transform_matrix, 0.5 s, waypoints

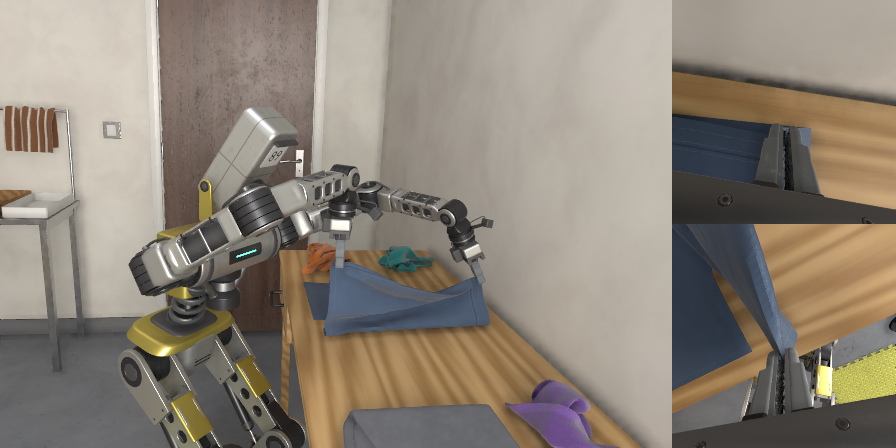R 319 108 973, 0 1 -100, 44 -90 0, 4. L 577 447 894, 38 28 -88, 59 -81 0, 4. Base. Camera 914 -916 1363, -50 83 -24, 85 52 5
right matrix: 0.896 0.443 0.000 0.319 0.443 -0.896 0.006 0.108 0.003 -0.005 -1.000 0.973; gripper: 0.004
left matrix: 0.710 0.593 0.380 0.577 0.524 -0.805 0.279 0.447 0.471 0.001 -0.882 0.894; gripper: 0.004
base: 0.000 0.000 0.000

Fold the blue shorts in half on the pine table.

right matrix: 0.907 0.420 -0.027 0.301 0.421 -0.905 0.058 0.141 0.000 -0.065 -0.998 0.980; gripper: 0.003
left matrix: 0.702 0.593 0.394 0.544 0.518 -0.805 0.289 0.484 0.488 0.002 -0.873 0.878; gripper: 0.002
